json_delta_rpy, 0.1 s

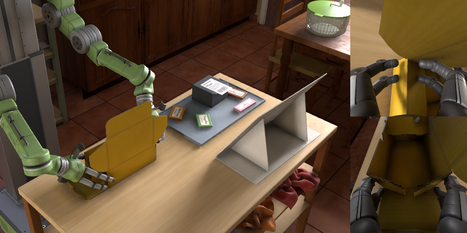R 561 -90 32, 3 76 -65, 100 -4 0, 126, tips 18 -74 146, 18 78 145, -18 67 147, -18 -66 147. L 618 114 70, 59 -43 -68, -5 -86 50, 38, tips 18 27 131, 18 -27 131, -18 -27 131, -18 28 131. Base. Camera 1498 -717 1068, -55 60 -59, 73 69 3

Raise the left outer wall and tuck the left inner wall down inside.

{"right": {"grip": 0.96}, "left": {"position": {"x": -0.2, "y": -0.2, "z": -1.5}, "rotation": {"roll": 2.6, "pitch": -0.2, "yaw": -0.1}, "grip": 0.23}}
